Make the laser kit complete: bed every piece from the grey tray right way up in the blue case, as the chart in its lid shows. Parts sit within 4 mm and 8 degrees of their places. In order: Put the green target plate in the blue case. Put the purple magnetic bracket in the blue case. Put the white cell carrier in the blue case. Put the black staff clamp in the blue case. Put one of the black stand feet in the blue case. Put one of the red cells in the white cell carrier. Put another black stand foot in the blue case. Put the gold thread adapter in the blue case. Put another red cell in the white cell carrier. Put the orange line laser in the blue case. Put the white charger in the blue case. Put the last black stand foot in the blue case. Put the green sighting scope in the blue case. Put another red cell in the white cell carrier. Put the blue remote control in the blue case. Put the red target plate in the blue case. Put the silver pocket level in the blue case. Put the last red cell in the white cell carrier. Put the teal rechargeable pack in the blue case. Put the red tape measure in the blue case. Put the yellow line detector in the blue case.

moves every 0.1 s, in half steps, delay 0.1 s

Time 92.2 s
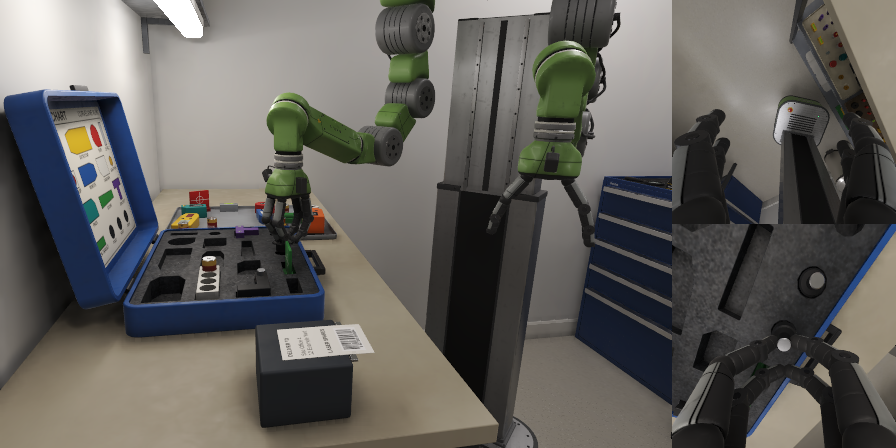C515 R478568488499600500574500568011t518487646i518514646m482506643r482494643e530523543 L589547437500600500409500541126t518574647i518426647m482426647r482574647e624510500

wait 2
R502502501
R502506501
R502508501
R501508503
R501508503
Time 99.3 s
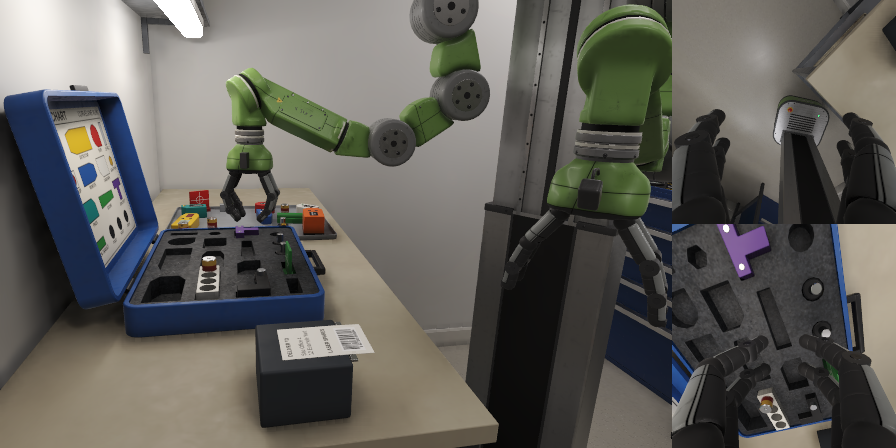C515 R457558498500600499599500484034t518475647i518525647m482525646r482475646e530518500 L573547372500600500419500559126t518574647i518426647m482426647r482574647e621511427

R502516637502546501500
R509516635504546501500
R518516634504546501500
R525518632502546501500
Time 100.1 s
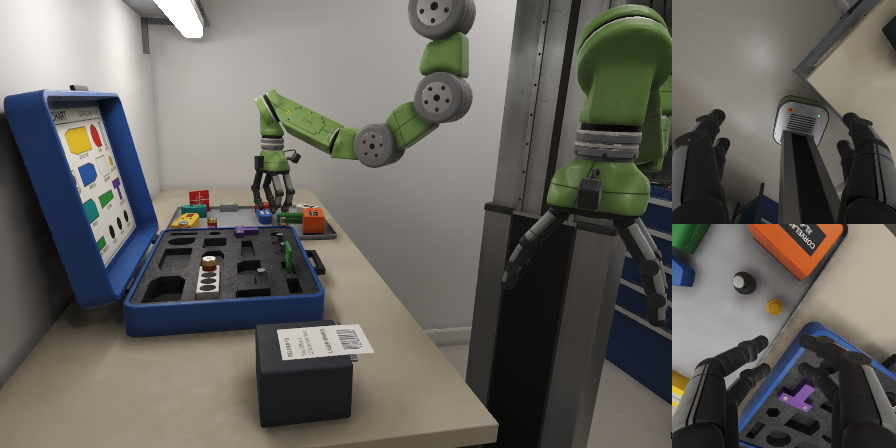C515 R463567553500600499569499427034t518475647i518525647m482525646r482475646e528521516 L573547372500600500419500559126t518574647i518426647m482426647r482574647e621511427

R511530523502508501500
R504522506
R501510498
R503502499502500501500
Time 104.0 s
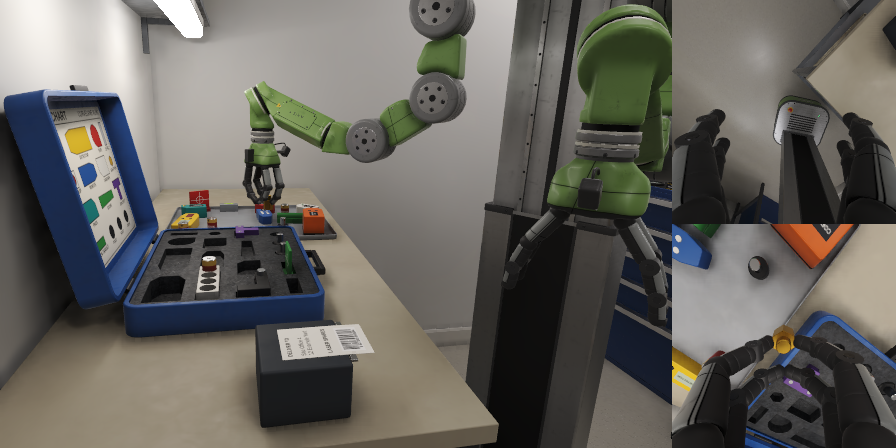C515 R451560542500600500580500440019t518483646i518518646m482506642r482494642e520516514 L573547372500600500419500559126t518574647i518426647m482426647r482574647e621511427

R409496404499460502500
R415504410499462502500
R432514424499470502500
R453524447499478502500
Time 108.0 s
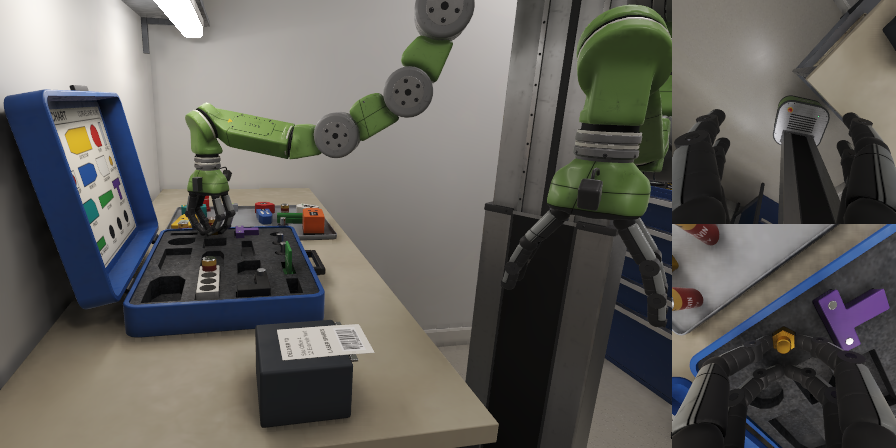C515 R428575519500600500595500468022t518481646i518519646m482508643r482492643e504515507 L573547372500600500419500559126t518574647i518426647m482426647r482574647e621511427

R504486499t500494500i500506500m500508501r500492501
R506472502m500511502r500488502
R507456509t500498500i500502500m500511503r500488503
R511446523500498500500m500509503
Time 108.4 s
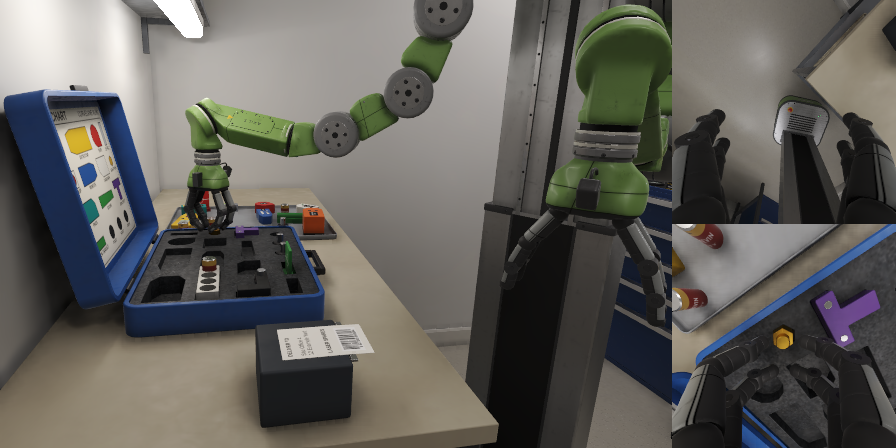C515 R428569520500600500595500468033t518476646i518524646m482518644r482482645e504514508 L573547372500600500419500559126t518574647i518426647m482426647r482574647e621511427

R522450551i500499501r500495502
R532462575500498500500m500503501r500497501
R542478602500496500500
R550494622m500501500
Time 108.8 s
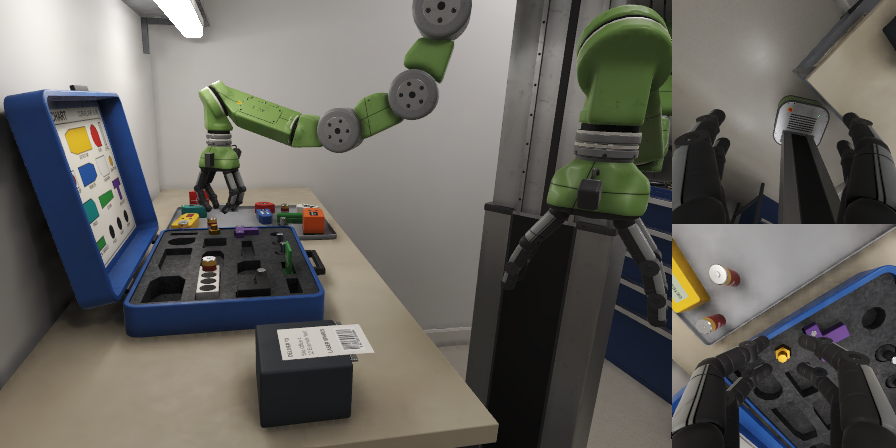C515 R434561536499600500596501470031t518476646i518524647m482523646r482477646e508512514 L573547372500600500419500559126t518574647i518426647m482426647r482574647e621510427

R553504630501496498500m500501500
R551506629
R551506629502496501500
R554506628502496501500
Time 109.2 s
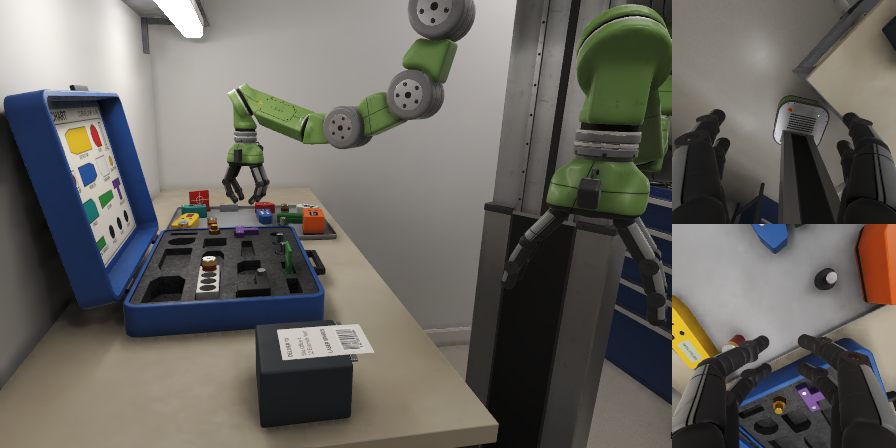C515 R445563565499600499596500473031t518476646i518524647m482524646r482477646e511511526 L573547372500600500419500559126t518574647i518426647m482426647r482574647e621511427

R554506628502496501500
R554508628501496498500
R553510625503496499500
R547512617502496501500
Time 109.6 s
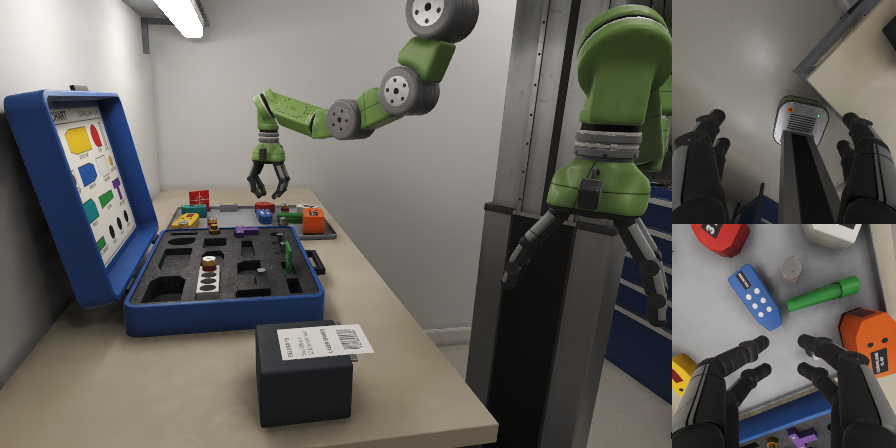C515 R457565593500600499597500476031t518476646i518524647m482524646r482477646e512506540 L573547372500600500419500559126t518574647i518426647m482426647r482574647e621511427

R538516595
R529520568
R516520538
R505516515
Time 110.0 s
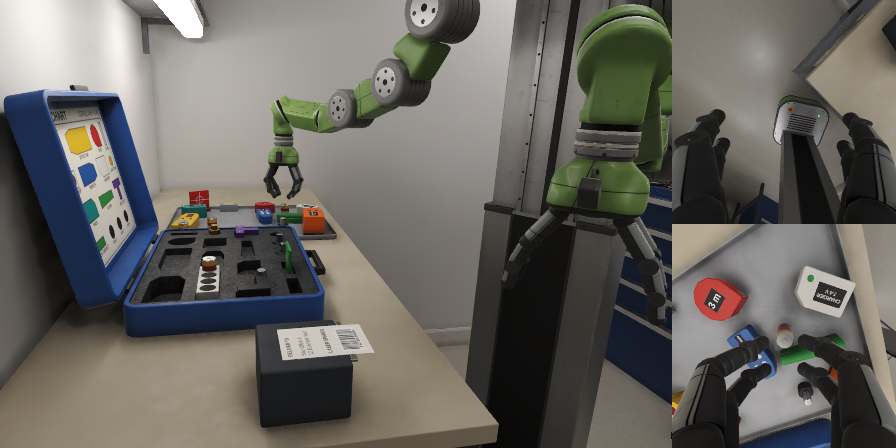C515 R463570609500600499597500477031t518476646i518524647m482524646r482477646e512501550 L573547372500600500419500559126t518574647i518426647m482426647r482574647e621511427

R501508503
R501502498
R501498498502498501500
hold
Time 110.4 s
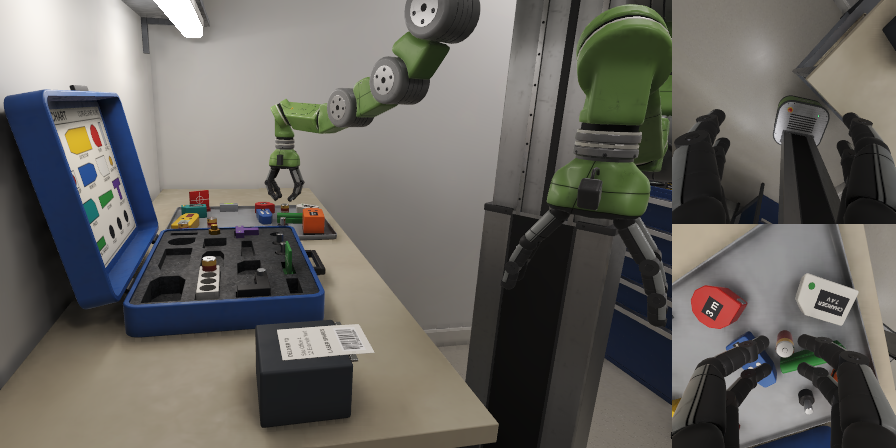C515 R463571610500600500597500478031t518476646i518524647m482524646r482477646e512501550 L573547372500600500419500559126t518574647i518426647m482426647r482574647e621511427

hold
R503504497t500502500i500496499m500498500r500502500
R503510497t500504500i500495499m500495500r500505500
R503520497i500495500
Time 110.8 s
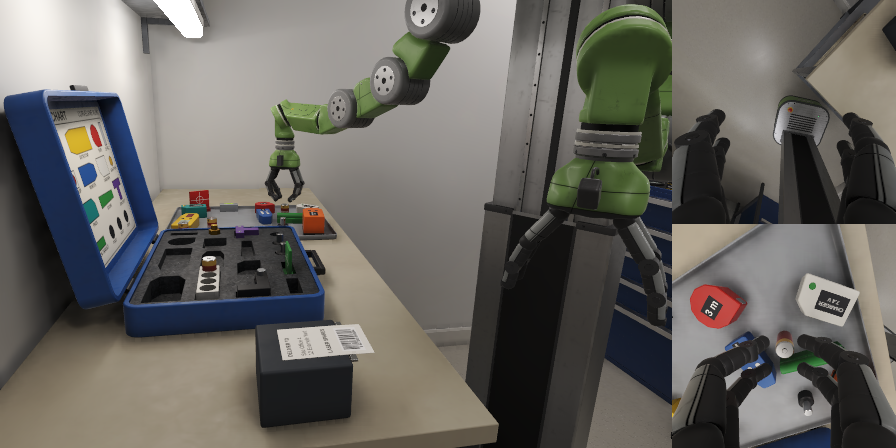C515 R463572609500600500598500478027t518478646i518521646m482522646r482478646e512501550 L573547372500600500419500559126t518574647i518426647m482426647r482574647e621511427

R501526496t500501500i500498500m500498500r500502500
R503524497t500504499i500493498m500493498r500507498
R503516499t500501500i500498500m500499500r500502500
R503508499t500504499i500493498m500493498r500507498
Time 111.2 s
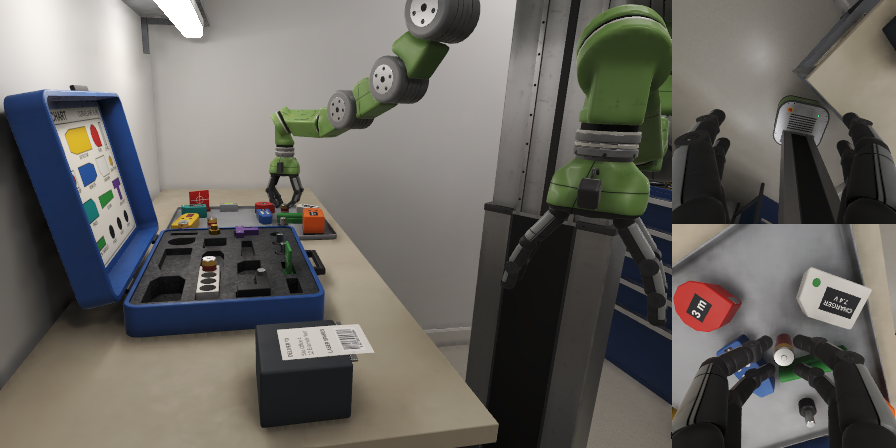C515 R463578609500600500598500478018t518482646i518516645m482517645r482484646e512502550 L573547372500600500419500559126t518574647i518426647m482426647r482574647e621511427

R503502499t500500501i500503501m500502501r500498501
hold
hold
hold
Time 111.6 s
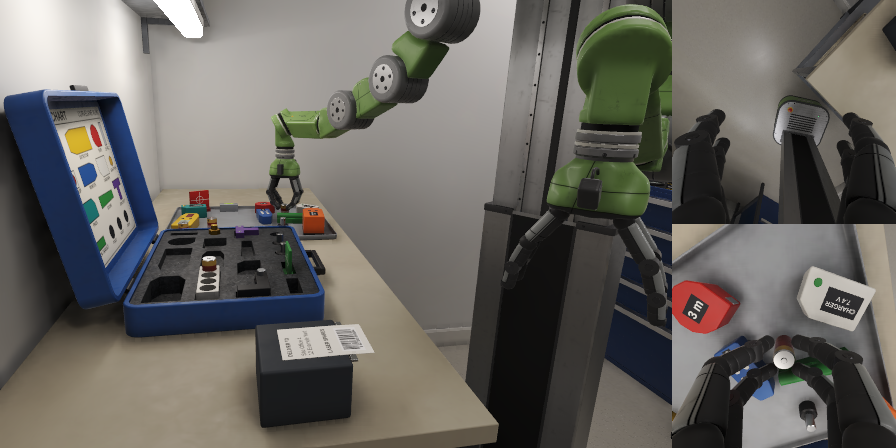C515 R463578609500600500598500478020t518482647i518518646m482518646r482482646e512502550 L573547372500600500419500559126t518574647i518426647m482426647r482574647e621511427

Rt500505500i500496500m500496500r500504500
hold
Rt500505500r500505500
Rt500505500i500496500m500496500r500505500
Rt500505500i500496500m500496500r500505500
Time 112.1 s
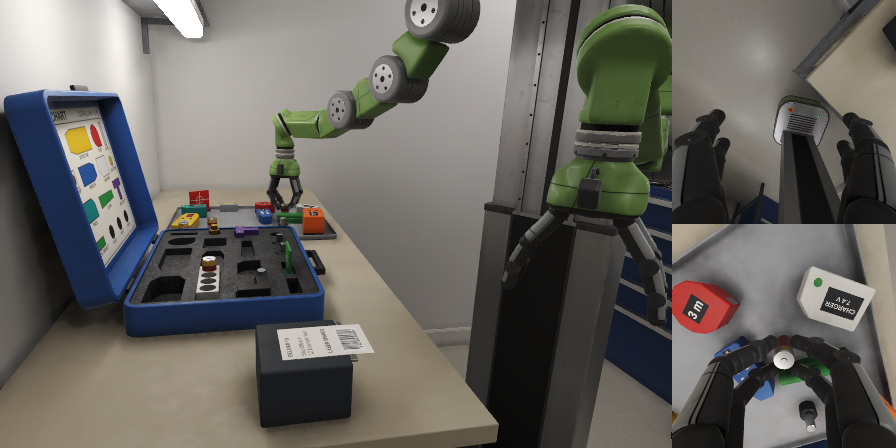C515 R463578609500600500598500478011t518487647i518514646m482514646r482487646e512502550 L573547372500600500419500559126t518574647i518426647m482426647r482574647e621511427

Rt500505500i500496500m500496500r500505500
Rt500505500i500496500m500495500r500505500
Rt500505500i500496500m500496500r500505500
Ri500496500m500495500r500505500
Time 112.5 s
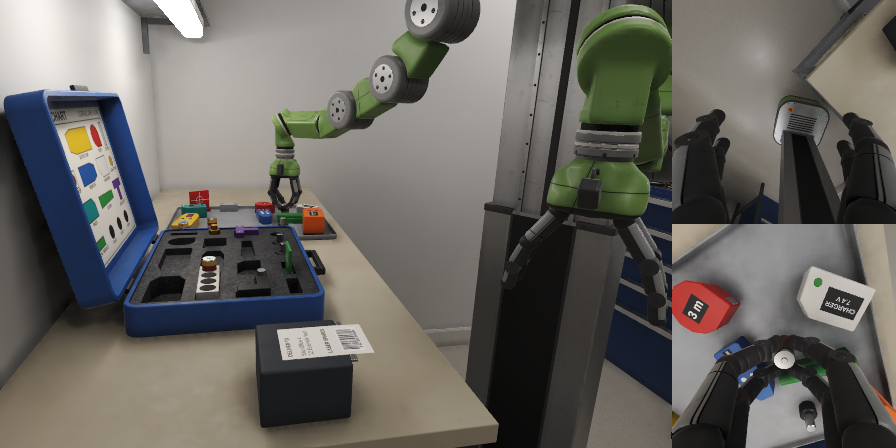C515 R463578609500600500598500478000t518493647i518510646m482510647r482492647e512502550 L573547372500600500419500559126t518574647i518426647m482426647r482574647e621511427

Ri500495500m500501500r500500499
R503492499t500502499i500498499m500497499r500503499
R503484499t500506497i500492496m500492496r500508496
R501466496t500510495i500488494m500487494r500513494
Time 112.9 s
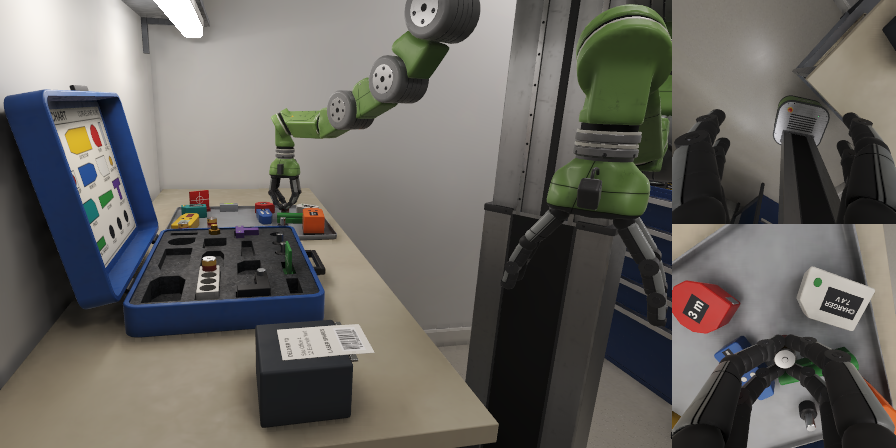C515 R463577609500600500598500478000t518495647i518508647m482509647r482493647e512502550 L573547372500600500419500559126t518574647i518426647m482426647r482574647e621511427

R501446496500498500500t500511495i500486494m500486494r500514494
R500436483500494500500r500513494
R499436461500488500500
R498448434500478500500i500487494
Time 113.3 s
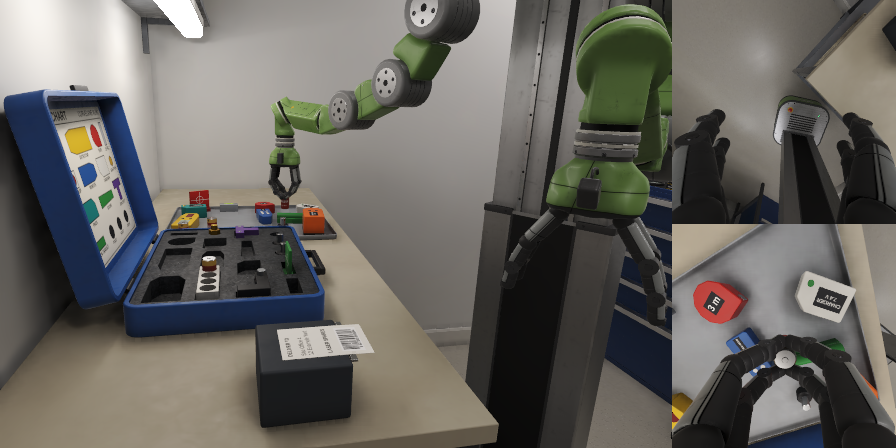C515 R463566607500600501598501481000t519496646i518507646m482507646r482496646e514503546 L573547372500600500419500559126t518574647i518426647m482426647r482574647e621511427

R496462405498468499500
R494476385498462499500
R492482374498460499500
R492486369499458497500
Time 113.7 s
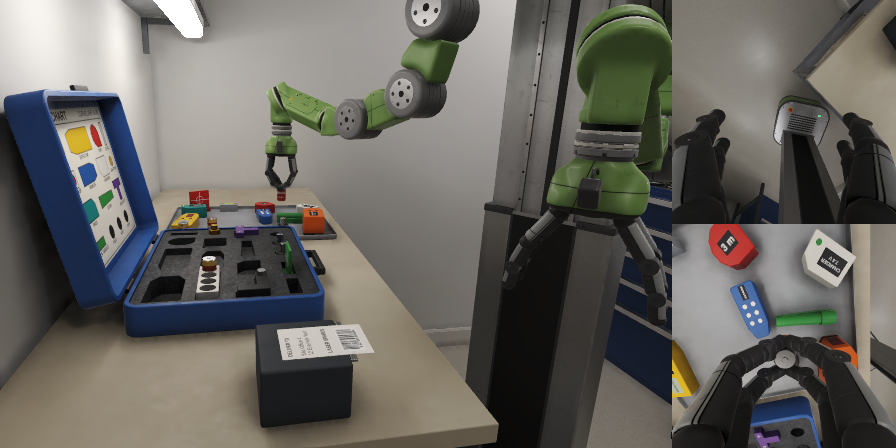C515 R462559585499600501600501505000t519496646i518508646m482507646r482496646e519510531 L573547372500600500419500559126t518574647i518426647m482426647r482574647e621511427

R492488368499456497500
R494488368496456499500
R492488368496456499500
R492488369498458499500
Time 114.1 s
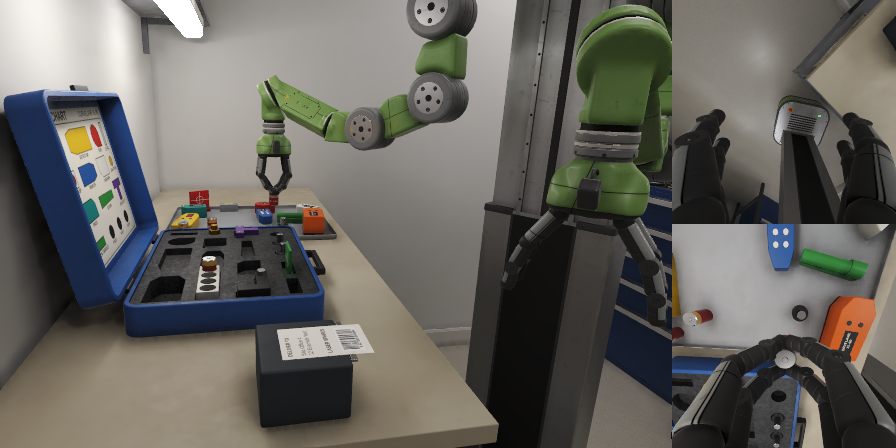C515 R460556557499600501593501537000t519496646i518508646m482507646r482496646e525512516 L573547372500600500419500559126t518574647i518426647m482426647r482574647e621511427

R494488370498456499500
R494488368497456497500
R494488368497456497500
R492488368498456499500
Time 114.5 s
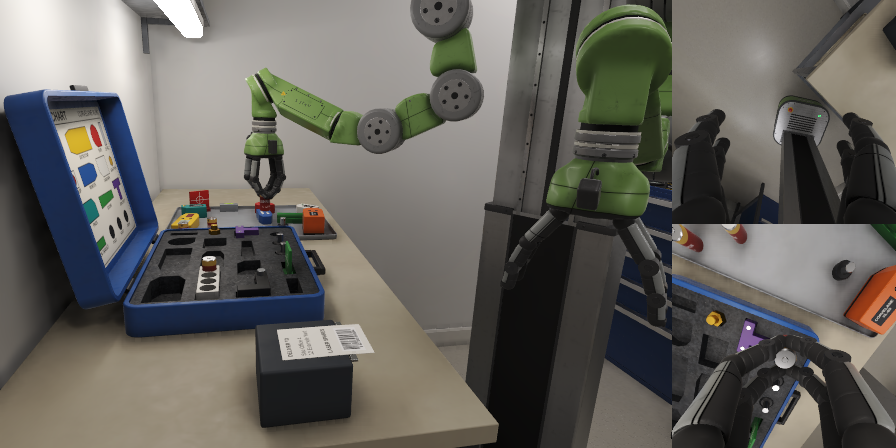C515 R458553528500600501576500565000t519496646i518508646m482507646r482496646e530511506 L573547372500600500419500559126t518574647i518426647m482426647r482574647e621511427

R494490370497458501500
R494490370497458501500
R494490368498456499500
R495490366498456499500
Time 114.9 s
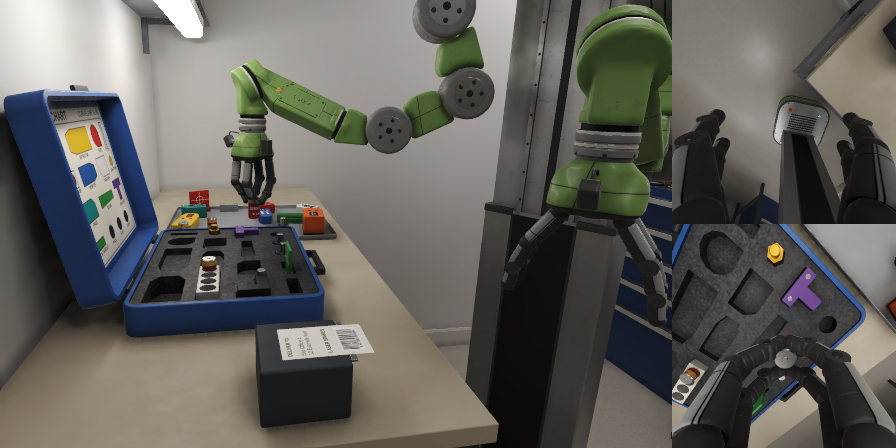C515 R456551500500600501552500586000t519496646i518508646m482507646r482496646e530510499 L573547372500600500419500559126t518574647i518426647m482426647r482574647e621511427

R494490368498456499500
R492492368498456499500
R492494368497456501500
R494496370496458501500
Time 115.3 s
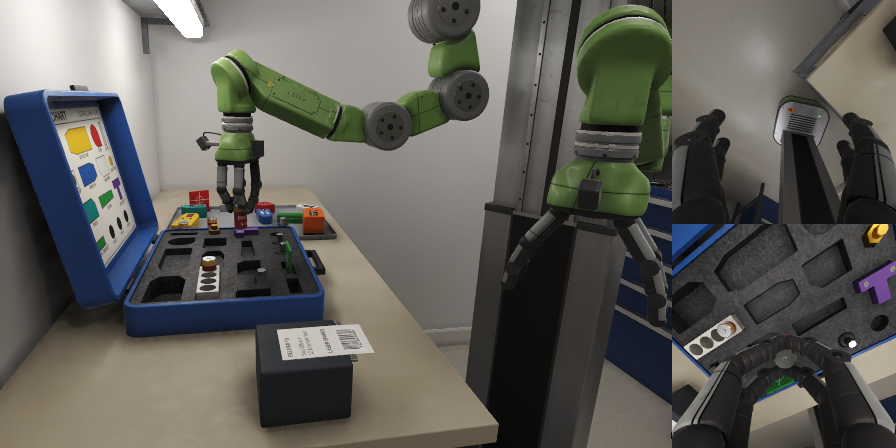C515 R454550471500600501521499598000t519496646i518508646m482507646r482496646e524508490 L573547372500600500419500559126t518574647i518426647m482426647r482574647e621511427

R494498370498458499500
R495506377497458501500
R496518388497462501500
R496528409497470501500
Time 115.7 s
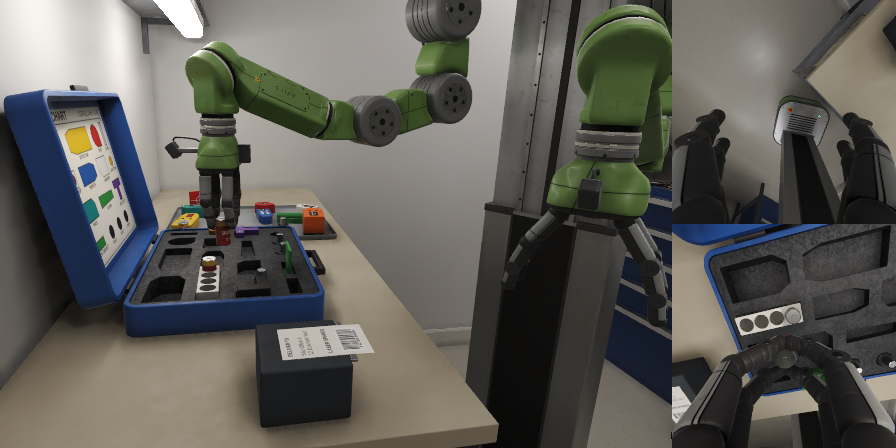C515 R452551443501600501490499599000t519496646i518508646m482507646r482496646e517505478 L573547372500600500419500559126t518574647i518426647m482426647r482574647e621511427

R499534438497480501500
R502532465497488501500
R501524485
R501514498
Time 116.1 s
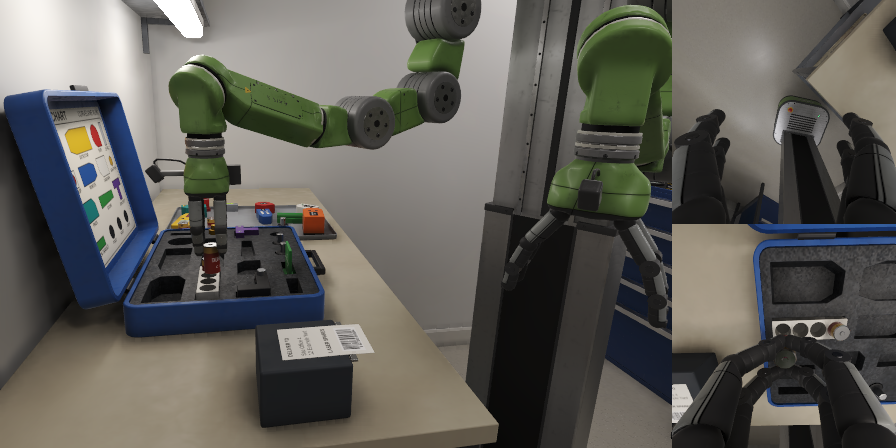C515 R452558431501600501477499597000t519496646i518508646m482507646r482496646e515507473 L573547372500600500419500559126t518574647i518426647m482426647r482574647e621511427

R502506501497500501500
hold
R502500501
hold
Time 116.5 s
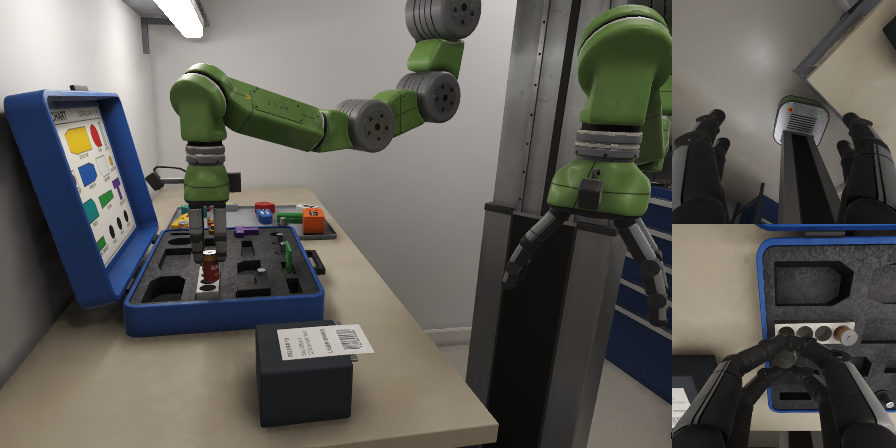C515 R452560431500600500477500597000t519496646i518508646m482507646r482496646e515508474 L573547372500600500419500559126t518574647i518426647m482426647r482574647e621511427

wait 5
R501498503
hold
hold
hold
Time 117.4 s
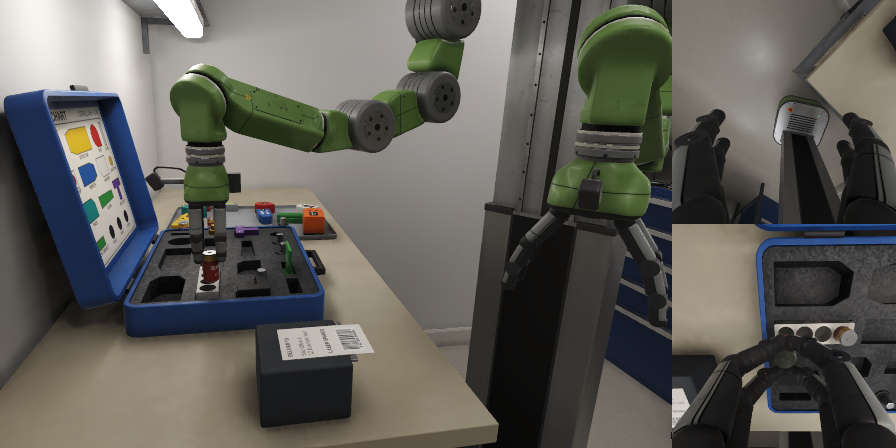C515 R451560431500600500477500597000t519496646i518508646m482507646r482496646e515508474 L573547372500600500419500559126t518574647i518426647m482426647r482574647e621511427

R495502502
R490506503
R492508504
R497506501
R502504501
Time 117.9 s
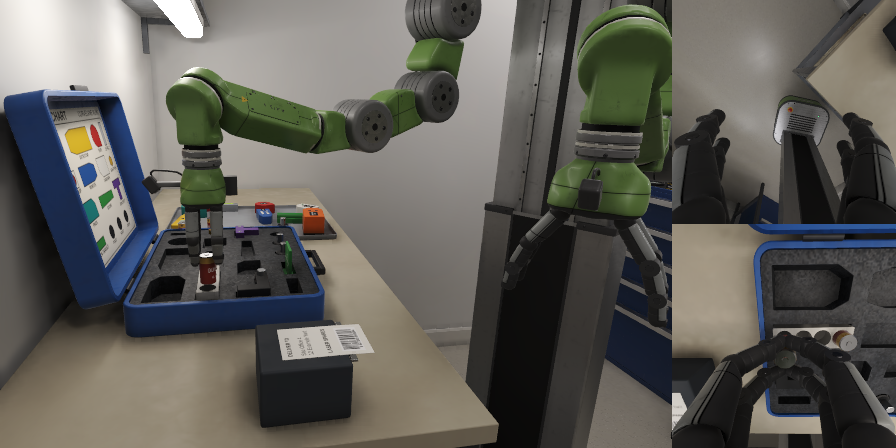C515 R450561432500600500477500597000t519496646i518508646m482507646r482496646e514508474 L573547372500600500419500559126t518574647i518426647m482426647r482574647e621511427

R504502501
hold
R502500501
hold
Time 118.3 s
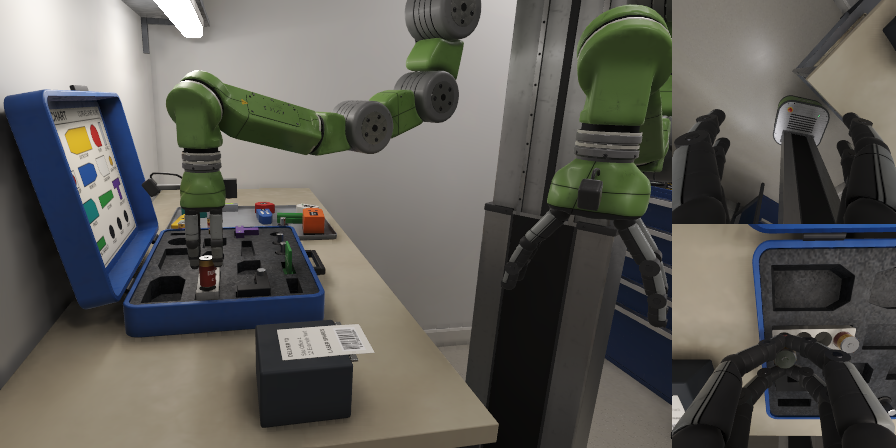C515 R450562432500600500477500597000t519496646i518508646m482507646r482496646e514508474 L573547372500600500419500559126t518574647i518426647m482426647r482574647e621511427

hold
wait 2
R502500501
R502504501
R502508501
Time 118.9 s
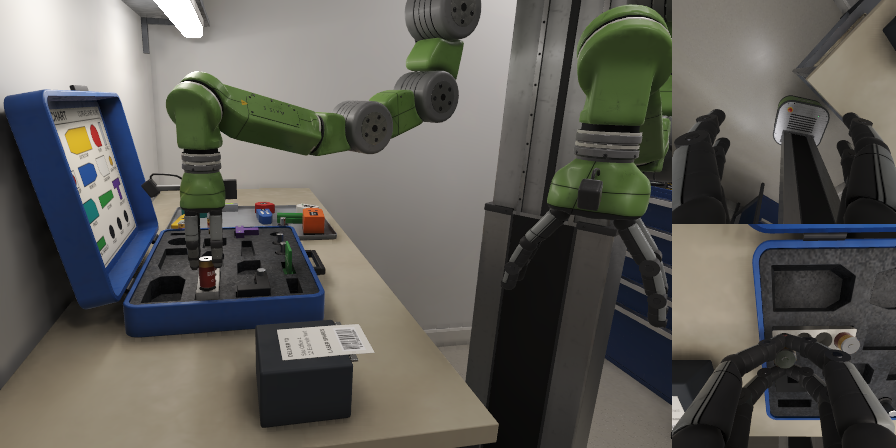C515 R450563432500600500477500597000t519496646i518508646m482507646r482496646e514509474 L573547372500600500419500559126t518574647i518426647m482426647r482574647e621511427

R502508501
R502510501
R502510501
R502510501
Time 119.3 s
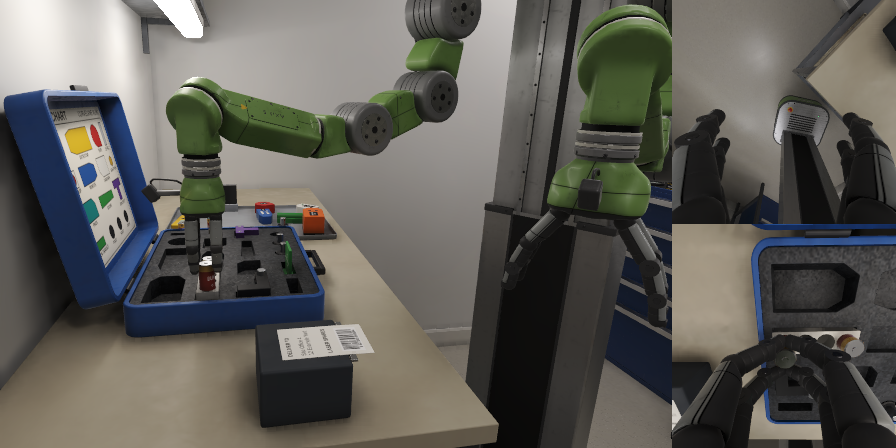C515 R450565431500600500477500597000t519496646i518508646m482507646r482496646e514509474 L573547372500600500419500559126t518574647i518426647m482426647r482574647e621511427

R502508501
R504508501
R503510503
R501510503
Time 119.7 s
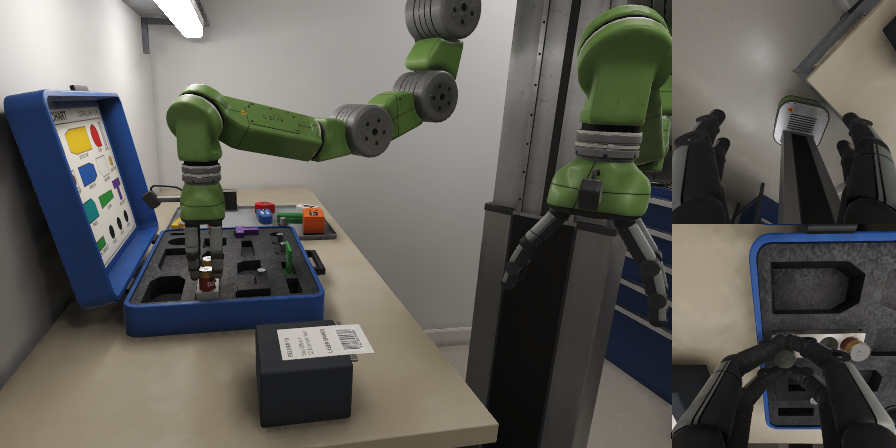C515 R450568431500600500477500597000t519496646i518508646m482507646r482496646e514510474 L573547372500600500419500559126t518574647i518426647m482426647r482574647e621511427

R502508501
R502508501
R502508501
hold
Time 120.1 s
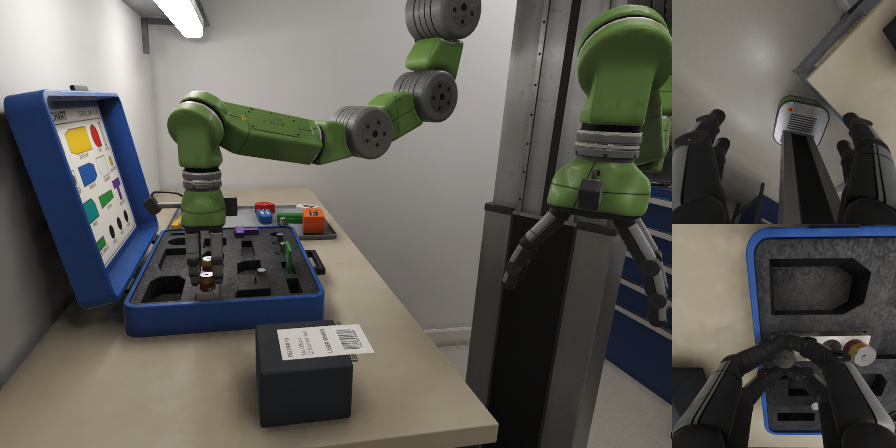C515 R450570431500600500477500597000t519496646i518508646m482507646r482496646e514511474 L573547372500600500419500559126t518574647i518426647m482426647r482574647e621511427

hold
R501502503t500508496
Rt500498499i500498498m500498498r500501498
Rt500478501i500518501m500519501r500479501
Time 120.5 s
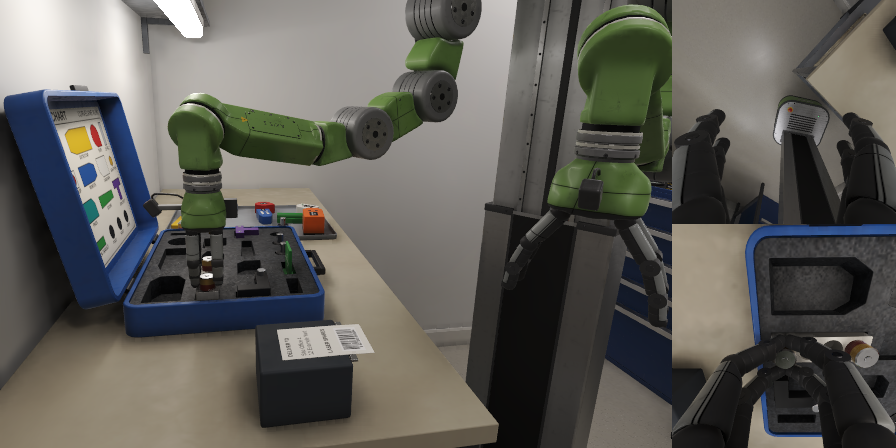C515 R450570431500600500477500597000t519496646i518507646m482507646r482496646e514511474 L573547372500600500419500559126t518574647i518426647m482426647r482574647e621511427

R502498501t500465501i500533501m500533501r500465501
R502494501t500468501i500534501m500532501r500465501
R502492501t500481499i500522500
R502484501i500509499m500509499r500491499
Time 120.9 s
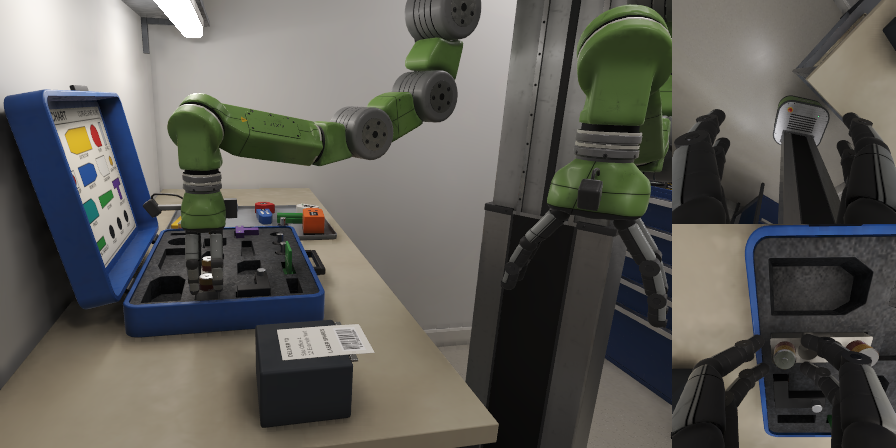C515 R450570431500600500477500597058t519463648i518537647m482536647r482464647e514511474 L573547372500600500419500559126t518574647i518426647m482426647r482574647e621511427

R503474503
R500462513500504500500
R496454528500508500500
R493456555500516500500
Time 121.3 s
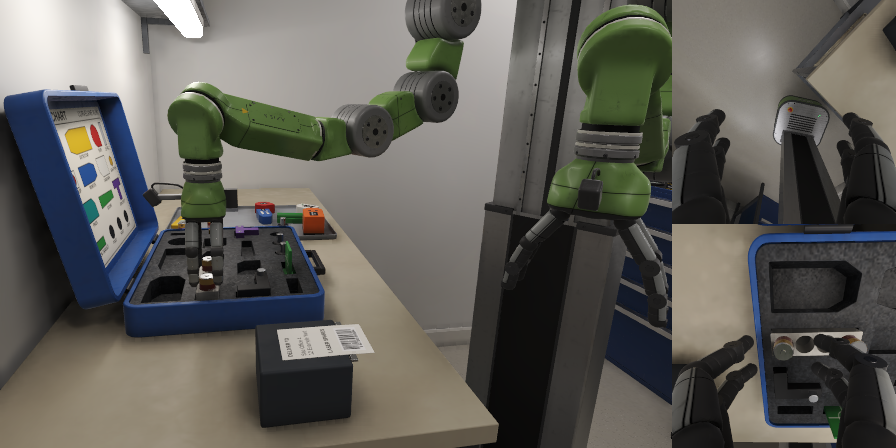C515 R449564433500600499479501598067t519459647i518541647m482541647r482459646e515509475 L573547372500600500419500559126t518574647i518426647m482426647r482574647e621510427

R492466582500526500500
R491480607501534498500
R493492627501538498500
R498500635503540499500
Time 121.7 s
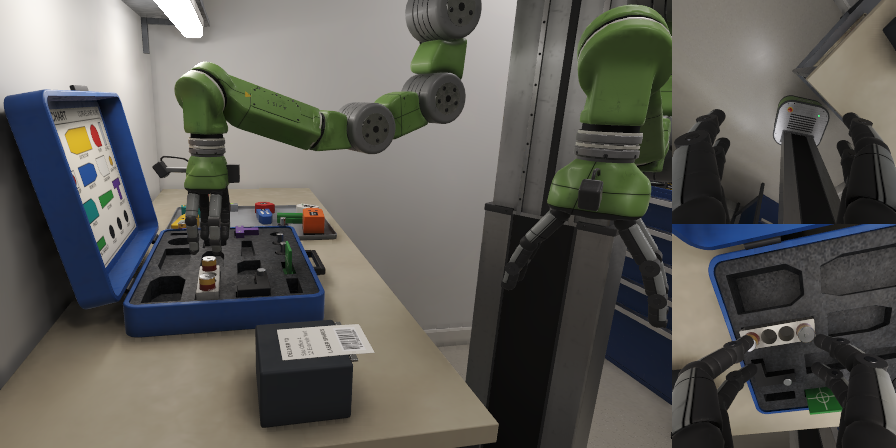C515 R447558452500600499499501600067t519459647i518542647m482541647r482459646e518510485 L573547372500600500419500559126t518574647i518426647m482426647r482574647e621510427

R504502637503542499500
R509504635503542499500
R513506634503542499500
R520506633502542501500
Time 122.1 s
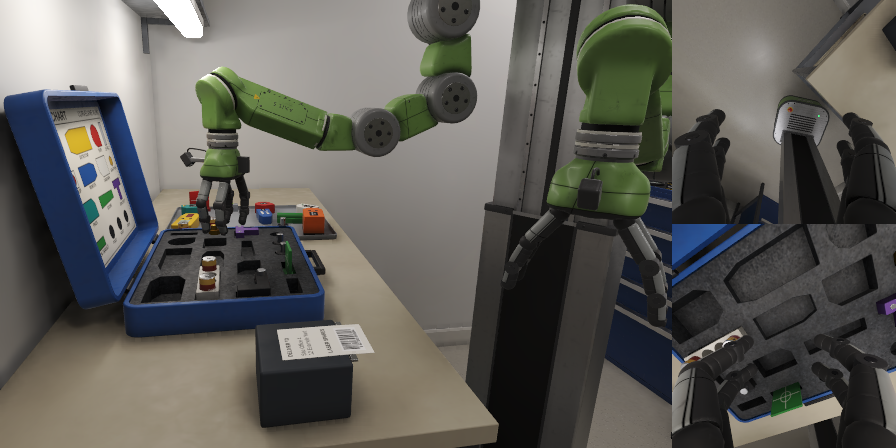C515 R448558482500600499530501595067t519459647i518542647m482541647r482459646e523512496 L573547372500600500419500559126t518574647i518426647m482426647r482574647e621510427

R527504633502542501500
R533506633503542499500
R538506631503542499500
R543506628503542499500
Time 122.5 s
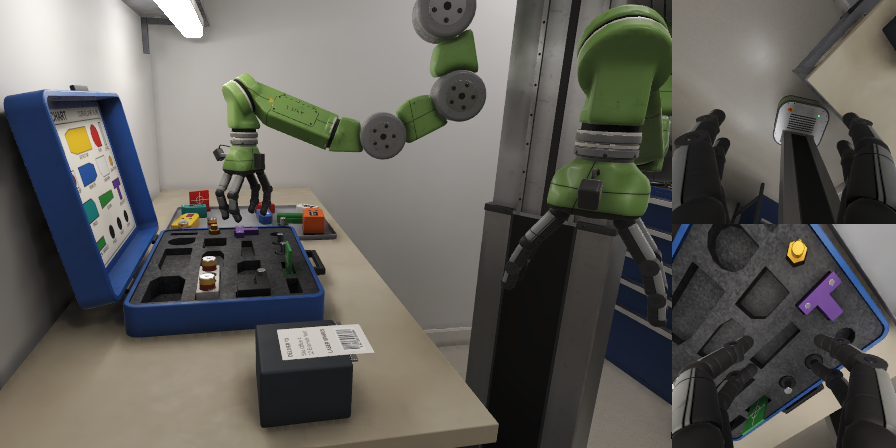C515 R454559511499600499559501581067t519459647i518542647m482541647r482459646e530514503 L573547372500600500419500559126t518574647i518426647m482426647r482574647e621511427

R548506626501544498500
R553506623501544498500
R560508622503544499500
R565506619503544499500
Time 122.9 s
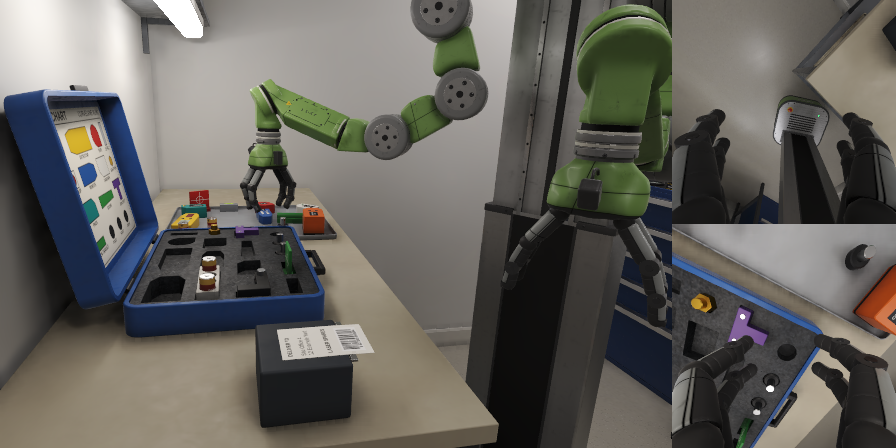C515 R464561538500600499582501558067t519459647i518542647m482541647r482459646e534515509 L573547372500600500419500559126t518574647i518426647m482426647r482574647e621511427

R570506619503546499500
R571510610503544499500
R569514599503540499500
R559518579503534499500
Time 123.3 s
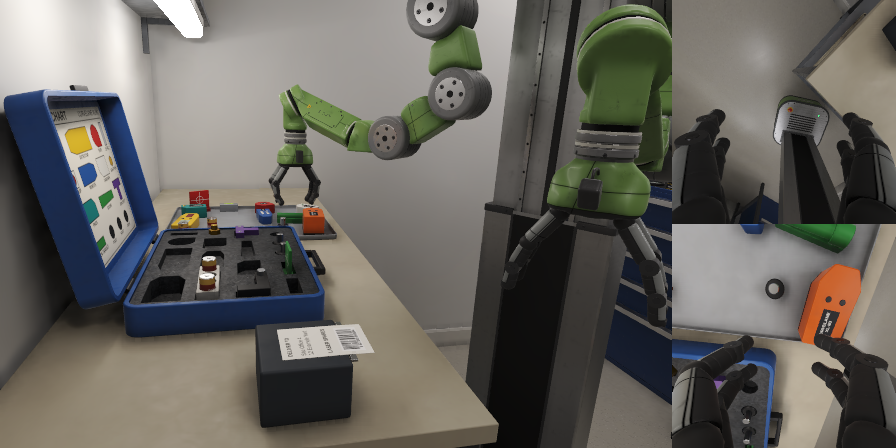C515 R479563563500600499596501528067t519459647i518542647m482541647r482459646e537516515 L573547372500600500419500559126t518574647i518426647m482426647r482574647e621511427

R544522554503526499500
R525520530502514501500
R510516512
R505508504
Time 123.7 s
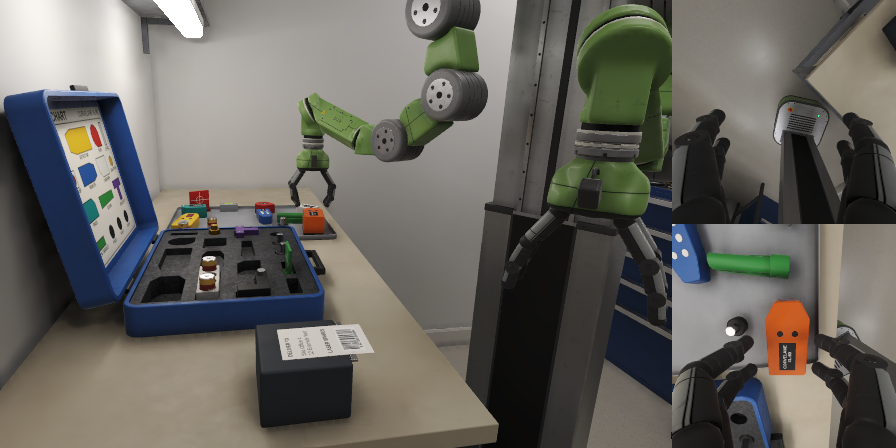C515 R487567573499600499599501512067t519459647i518542647m482541647r482459646e538518517 L573547372500600500419500559126t518574647i518426647m482426647r482574647e621511427

hold
hold
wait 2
R501500498
hold
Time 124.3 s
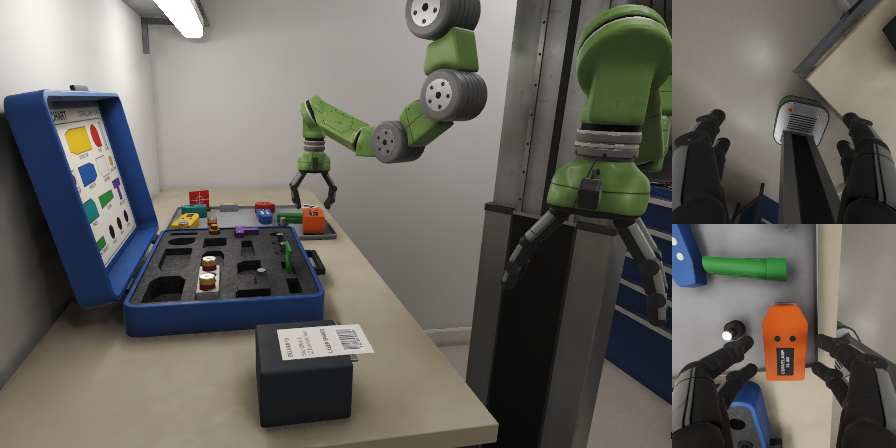C515 R487568573499600500599501512067t519459647i518542647m482541647r482459646e538518517 L573547372500600500419500559126t518574647i518426647m482426647r482574647e621511427

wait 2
R503504497500502500500
R503510497
R505522498
R504530499
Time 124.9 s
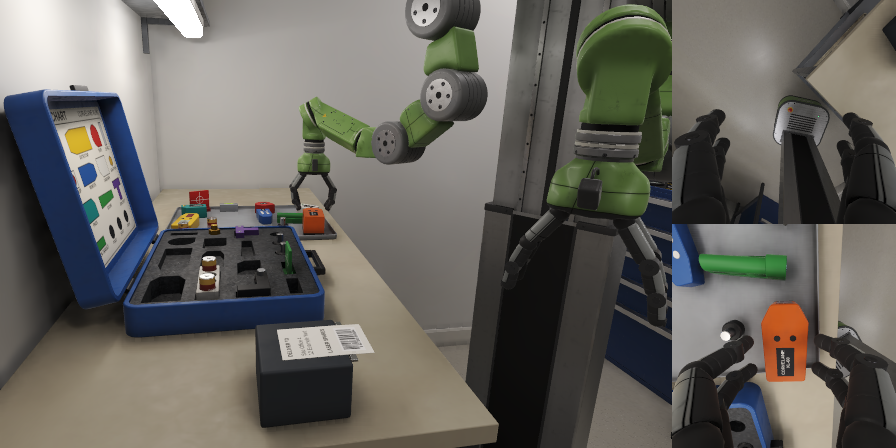C515 R487570573499600500599501511067t519459647i518542647m482541647r482459646e539520516 L573547372500600500419500559126t518574647i518426647m482426647r482574647e621511427

R503528499
R503520499
R503510499
R503504499
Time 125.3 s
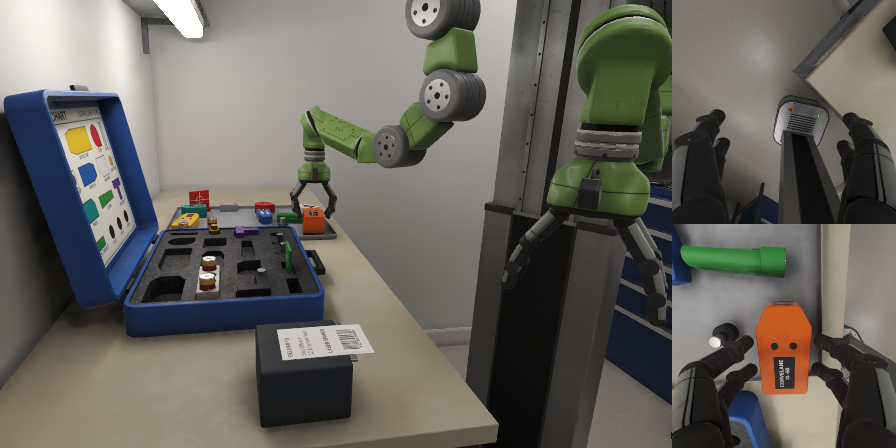C515 R488576573500600500599500511067t519459647i518542647m482541647r482459646e539521516 L573547372500600500419500559126t518574647i518426647m482426647r482574647e621511427

hold
hold
hold
Rt500505500i500495500m500495500r500505500
hold
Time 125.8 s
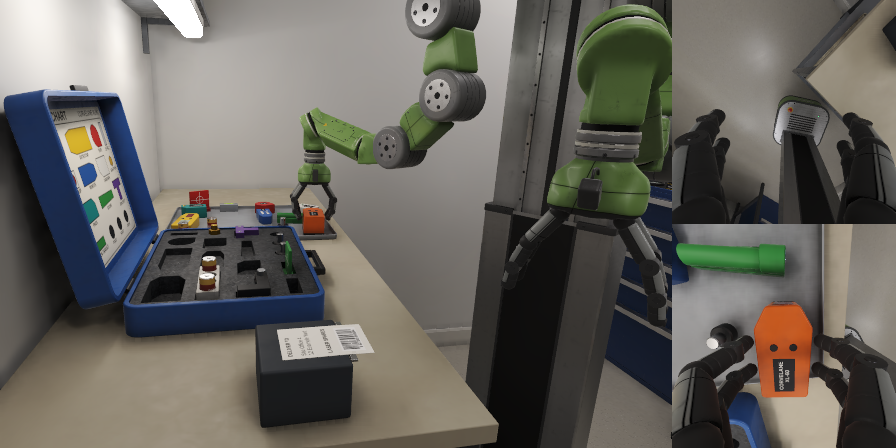C515 R488576573499600500599501511066t519459647i518541647m482541647r482460646e539521516 L573547372500600500419500559126t518574647i518426647m482426647r482574647e621511427

Rt500505500i500495500m500495500r500505500
Rt500505500i500495500m500495500r500505500
Rt500505500i500495500m500495500r500505500
Rt499500500i500495500m500499500r500501500
Rt500508498i500488498m500488498r500512498
Rt500517496i500475494m500475494r500525494
Rt500525492i500465488m500465488r500535488
